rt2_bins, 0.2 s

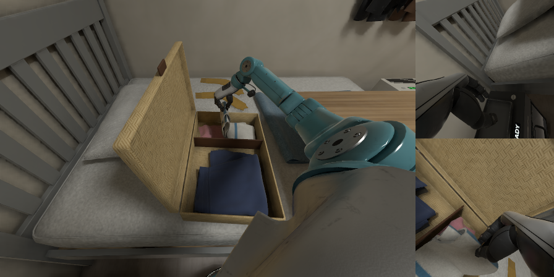R 570 -553 180, 3 -14 -99, 80 60 -6, 3, tips 12 30 125, 21 47 124, 3 48 126. L 391 297 113, 10 0 -100, -100 1 -10, 39, tips 15 -20 124, 21 -73 125, 4 -74 126. Base. Head -48 48. Camera 222 -59 632, 45 -50 -74, -74 -67 0

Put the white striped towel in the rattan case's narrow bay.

0 134 132 120 127 129 128 255 128 128 128 128 128 128 128 128 128 128 128 128 128 128 128 151 128 128 128 128 128 128 128 128 128 128 128 128 128 128
